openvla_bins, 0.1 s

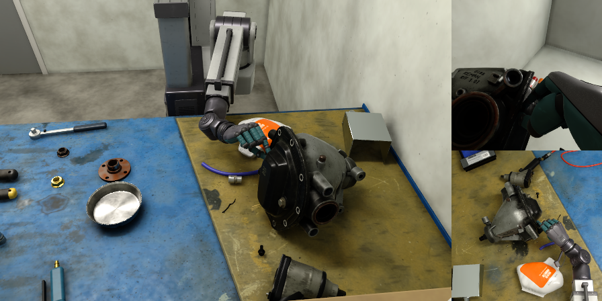R 109 9 935, 56 75 -35, 24 -56 -79, 0, tips 16 37 121, 18 59 121, 7 33 70, -8 29 64, -17 31 57. Camera 1703, 0 -73 -69

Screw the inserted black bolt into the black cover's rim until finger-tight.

128 128 127 137 127 132 0 128 128 128 128 128 128 128 128 128 128 128 128 128 128 128
